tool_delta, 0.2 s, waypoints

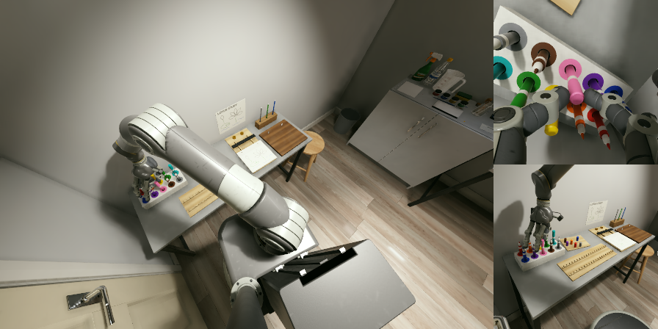R -495 806 392, -4 99 -11, -37 -12 -92, 14, tips 0 -19 175, 30 95 176, 0 19 178, -30 95 176. Base. Camera 1702, 0 85 53, 100 0 0

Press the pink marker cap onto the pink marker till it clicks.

R501501489501501500505t500497500i500500500m500503500r500500500 B499500500
